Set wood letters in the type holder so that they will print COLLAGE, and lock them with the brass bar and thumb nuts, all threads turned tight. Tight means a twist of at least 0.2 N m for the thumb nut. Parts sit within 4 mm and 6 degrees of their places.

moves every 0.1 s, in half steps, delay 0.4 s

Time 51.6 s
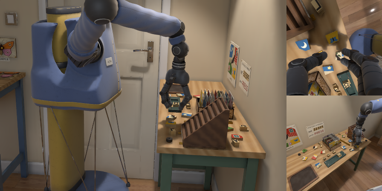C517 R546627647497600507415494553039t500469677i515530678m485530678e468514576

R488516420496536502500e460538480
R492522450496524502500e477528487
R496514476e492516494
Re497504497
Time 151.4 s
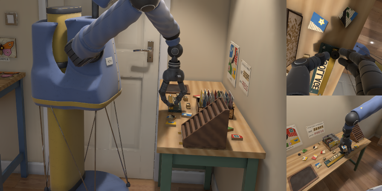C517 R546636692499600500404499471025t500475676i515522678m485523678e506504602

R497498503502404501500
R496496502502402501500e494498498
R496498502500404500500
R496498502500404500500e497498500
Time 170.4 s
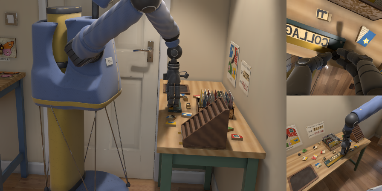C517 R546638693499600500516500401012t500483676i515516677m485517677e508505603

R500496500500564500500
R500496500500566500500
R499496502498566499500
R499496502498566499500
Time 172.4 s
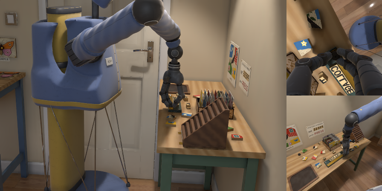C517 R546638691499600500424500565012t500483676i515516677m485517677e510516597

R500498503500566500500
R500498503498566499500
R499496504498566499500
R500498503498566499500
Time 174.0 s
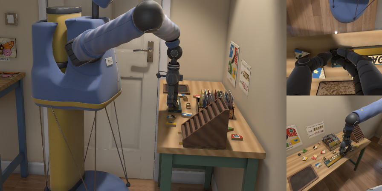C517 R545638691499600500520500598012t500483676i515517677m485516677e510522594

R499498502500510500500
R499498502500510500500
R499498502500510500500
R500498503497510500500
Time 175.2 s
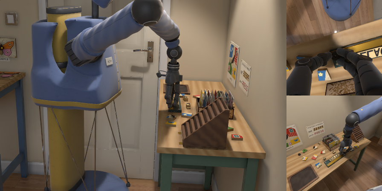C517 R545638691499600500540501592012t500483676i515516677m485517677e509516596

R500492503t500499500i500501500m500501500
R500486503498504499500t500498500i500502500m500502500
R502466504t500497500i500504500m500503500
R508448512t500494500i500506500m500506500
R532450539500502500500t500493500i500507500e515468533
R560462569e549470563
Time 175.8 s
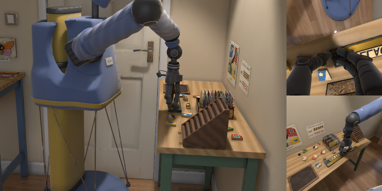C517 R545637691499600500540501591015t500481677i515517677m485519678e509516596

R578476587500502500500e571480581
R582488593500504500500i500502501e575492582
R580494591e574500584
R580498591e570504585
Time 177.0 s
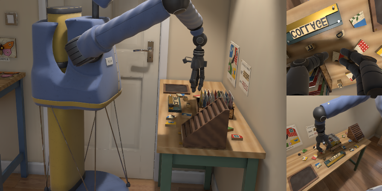C517 R584626733498600499545502589031t500472677i515526678m485526678e539507640

R582502590500504497500e535522606
R582504590e531526611
R578508587501502496500e528530608
R573514581e523532604
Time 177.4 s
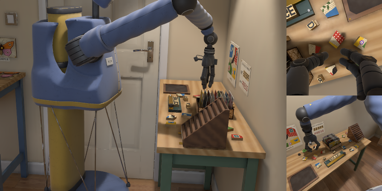C517 R601627753499600499546501589031t500472677i515526678m485526678e549510662

R559522561
R536526538500502497500
R517516514
R503504503
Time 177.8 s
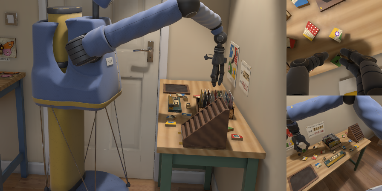C517 R619628772499600499548501588031t500472677i515526678m485526678e556514686

hold
hold
hold
hold
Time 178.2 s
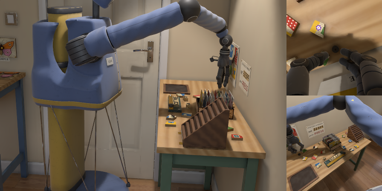C517 R628633781499600499549501587031t500472677i515526678m485526678e559520700

R498498499
R498498499
hold
hold
R491522505500498500500
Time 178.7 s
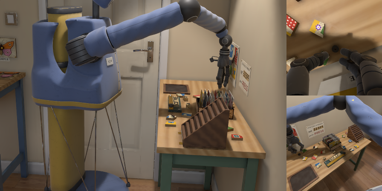C517 R628633781500600499549501587031t500472677i515526678m485526678e559520699

R487544510502496501500
R489550507
R496536502501498498500
R497520500
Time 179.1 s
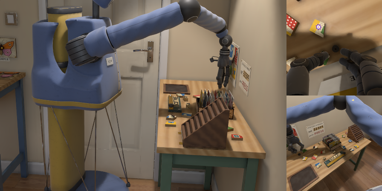C517 R628633781500600499549500587031t500472677i515526678m485526678e559520699

hold
hold
hold
R499498502
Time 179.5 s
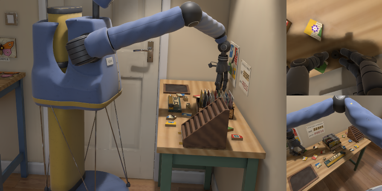C517 R627642782500600500547500588031t500472677i515526678m485526678e561526698

R499500502
hold
R497502500
R497502500
R499498502
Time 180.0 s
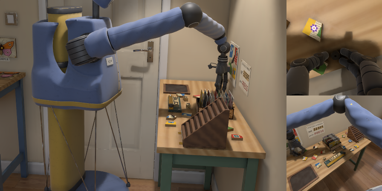C517 R627643782500600500547500588031t500472677i515526678m485526678e561526697

hold
R497498500
hold
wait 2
Rt500502500i500498500m500499500
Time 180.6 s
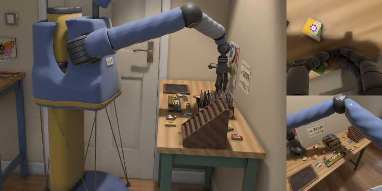C517 R627643782500600500547500588031t500472677i515526678m485526678e562526698

Rt500505500i500494500m500495500
hold
Rt500505500i500494500m500495500
Rt500505500i500494500m500495500
Rt500505500i500494500m500495500
Rt500502500i500494500m500495500
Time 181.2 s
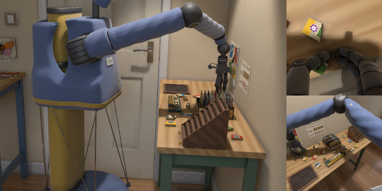C517 R627643782500600500547500588026t500475677i515523678m485523678e562526697

Rt500502499i500498499m500499500
Rt500506497i500495497m500497498
Rt500511495i500492496m500494497
Rt500513495i500491496m500492496
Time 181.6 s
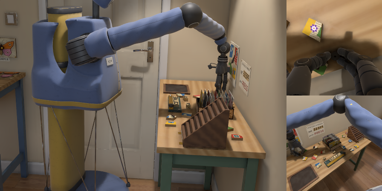C517 R627643782500600500547500588017t500479677i515518679m485519678e562526697

Rt500511496i500491497m500492497
hold
hold
R494470501
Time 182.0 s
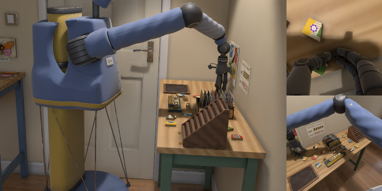C517 R627643782500600500547500588014t500481676i515517678m485518678e562526697

R490444500500494500500
R475428493500470500500
R462428487500446500500
R456444482500432500500e470434480
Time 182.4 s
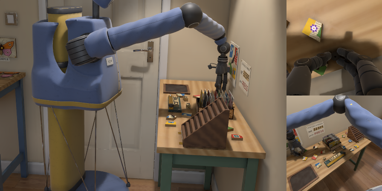C517 R626643782500600500547500588014t500481676i515517678m485517677e562526697

R457468480499426502500e471444484
R458484481499424502500e477458484
R460490480499422502500e478462482
R458494481500424500500e477462484
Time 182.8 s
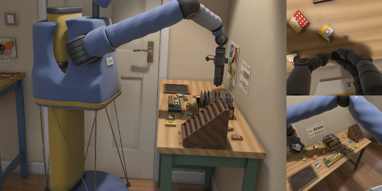C517 R621629780501600501521499598014t500481676i515517678m485517677e557516694

R458496481500424500500e477464484
R458498481500424500500e477466487
R460496483499424502500e478466489
R460496483499424502500e476466491
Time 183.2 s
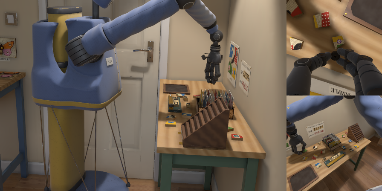C517 R612626775500600500464500593014t500481676i515517678m485517677e551504690

R460496483502424501500e475466490
R461498481500424500500
R461498481500424500500
R460498483499424502500
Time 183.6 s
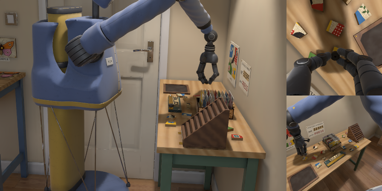C517 R603626771500600500419500559014t500481676i515517678m485517677e545496687

R460496483499424502500e473466498
R459496484500424500500e470464499
R458496481500424500500e471468497
R458498481500422500500e471470497
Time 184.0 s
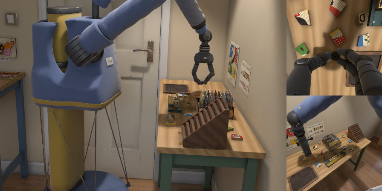C517 R595626766500600500400500505014t500481676i515517678m485517677e539487684

R461498481499424502500e472470500
R460498483499424502500e470472502
R460498483500424503500e472472500
R460496483502424501500e470472502
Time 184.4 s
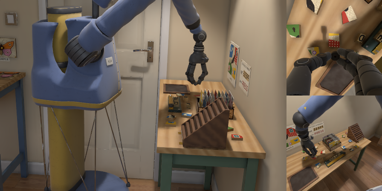C517 R586625762501600500413500450014t500481676i515517678m485517677e532479684

R460496483500424500500
R460498483500424500500
R459498484499424502500
R460498483499424502500e471476507
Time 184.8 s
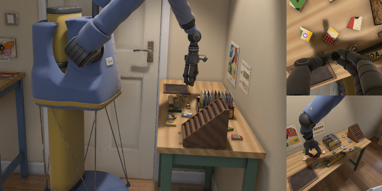C517 R578625758500600500455500411014t500481676i515517678m485517677e525472684

R460498483500424500500e481488485
R460496483500424500500e494498467
R458498481499424502500e488494477
R460500483499424502500e488494480
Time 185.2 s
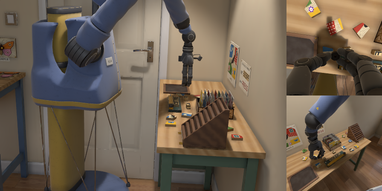C517 R569625754500600500510500401014t500481676i515517678m485517677e518466685

R459500484499424502500e498504465
R460500483499422502500e495498468
R461504481502422501500e487492487
R461510484500426500500e486490499
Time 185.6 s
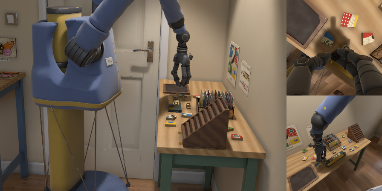C517 R560625749500600500563500422014t500481676i515517678m485517677e514463681

R462518487499434502500e495496503
R476530491499456502500e511508506
R490534497500478500500e523516506
R496524499e520514504
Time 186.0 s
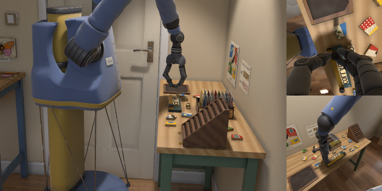C517 R552626745500600500595500469014t500481676i515517678m485517677e511462676

hold
R497498503500500500500
hold
hold
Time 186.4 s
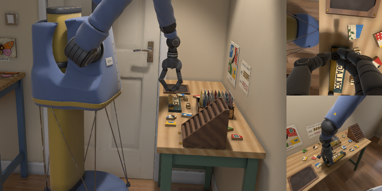C517 R548633743500600500600500497014t500481676i515517678m485517677e512463678

R499502502
R497508503
R496510505
R497510503
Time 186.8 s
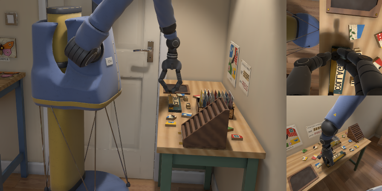C517 R548633743500600500600500497014t500481676i515517678m485517677e513463678

R497508503
R499510502
R499508502
hold
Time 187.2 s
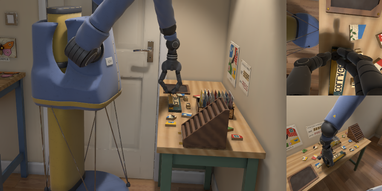C517 R547635743500600500600500497014t500481676i515517678m485517677e514464678

R497498503
hold
hold
R497498503500506500500
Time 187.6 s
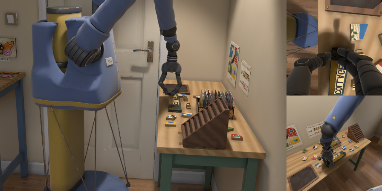C517 R547637743499600500600501497014t500481676i515517678m485517677e516466679

R499500502500516500500
R499500502500536500500e505506494
R499500502500556500500
R499500502500576500500e511512486
R502500501500592500500
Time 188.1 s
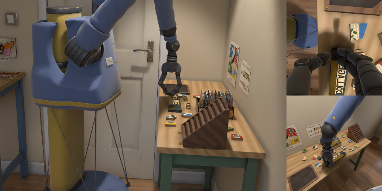C517 R547637743500600500600500494014t500481676i515517678m485518677e516466679

R502500501500596500500e515516484
R502500501499596502500
R502500501499598502500e514516486
R502500501500598500500
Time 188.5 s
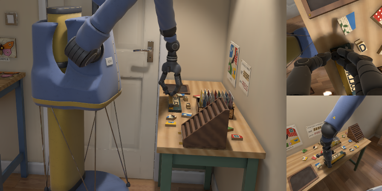C517 R548637743500600500586500450014t500481676i515517678m485517677e517467677

R500500500498598499500e512516482
R500500500498600499500e513516485
R502500501500600500500t500511496m500495498e513514485
R500500500500600500500
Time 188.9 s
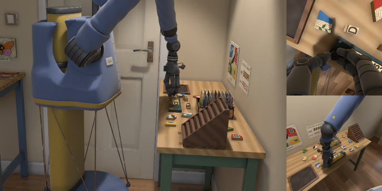C517 R548637743499600500532500405014t500480676i515516678m485517677e520470673

R500500500500598500500e514518483
R501500498499598502500
R501500498499598502500e511518483
R501500498498598499500
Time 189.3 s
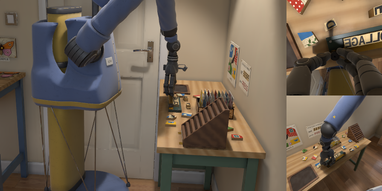C517 R548637743500600500459500409014t500480676i515516678m485517677e522472670

R500500497498600499500e511516483
R500500497500600500500t500511496m500493498
R500500497500600500500e511516483
R498500499499598502500
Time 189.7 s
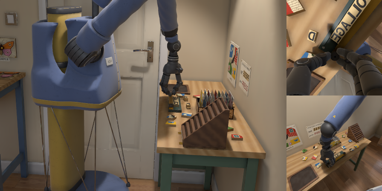C517 R549637743499600500408500460014t500481676i515516678m485517677e524476666

R497500497499596502500e510516488
R497500497498594499500t500509497
R496500499498594499500t500508497i500492497m500493498e509516486
R496500499500594500500m500493498
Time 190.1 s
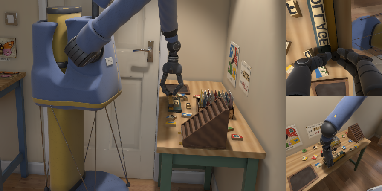C517 R549637743500600500406500533014t500481676i515517678m485518677e526479662

R497500500500596500500t500507497i500493497m500494498e510516485
R497500500499596502500t500507498
R497500500497596500500i500492497e510514490
R497500500498594499500t500508497i500491497m500493497e508514491
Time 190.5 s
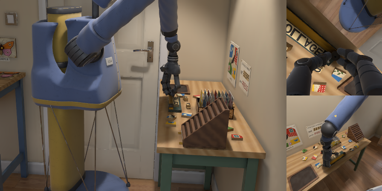C517 R548637742500600500450500586014t500481676i515517678m485518678e528481659

R497500500500594500500
R497500500500596500500m500493498e509516486
R499500502500592500500
R499498502498572499500t500508497i500490497m500492498e507510495
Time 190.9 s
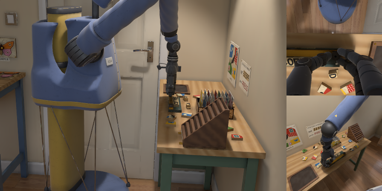C517 R548637742500600500518500598014t500482676i515518678m485518678e530485656

R499498502499552502500
R499500502499528502500
Ri500491497m500493498
Rt500508497i500492497m500494498
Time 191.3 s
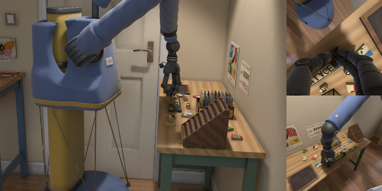C517 R548637742500600500576500565014t500482676i515518678m485518677e531487654

Rt500507497m500495498
R499498502500500500500t500507498i500493498
hold
hold
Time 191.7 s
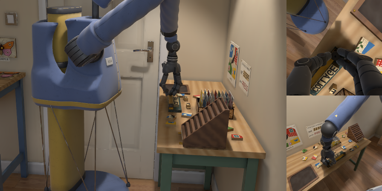C517 R547637743499600500586501551014t500481676i515517678m485517678e532489654

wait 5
R499500502500492500500t500506498
R500500500498482499500t500503499i500497499m500498499
R500498500498464499500t500499500i500501500m500501500
R500496500500444500500t500498500i500502500m500502500e493492502
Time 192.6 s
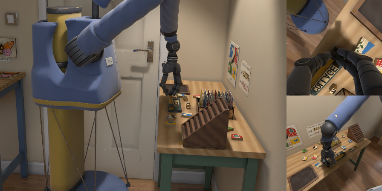C517 R547637743499600500586501551014t500481676i515517678m485518677e532489654

R500494500500424500500t500497500i500503500m500503500
R500494500500410500500t500496500i500503500m500504500e489486507
R500494503500406500500
R500492503500404500500i500500499m500503500e491486508
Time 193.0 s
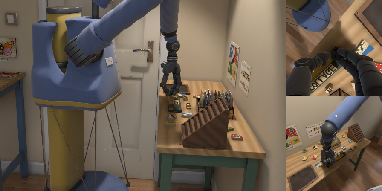C517 R548637743500600500578500563016t500480677i515518678m485518677e532488654

R500494503500404500500i500500499m500501500e491484508
R500496503500404500500
R500498503500404500500i500501500e494488511
R500498503500404500500
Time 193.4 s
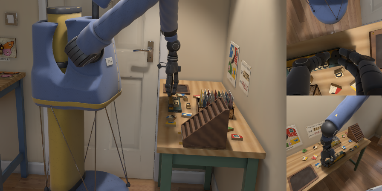C517 R548637742499600500526500596024t500476677i515523679m485522678e530485655

R502498504500404500500e494488511
R500498503500404500500
R500498503501404498500e491488511
R501498506501404498500
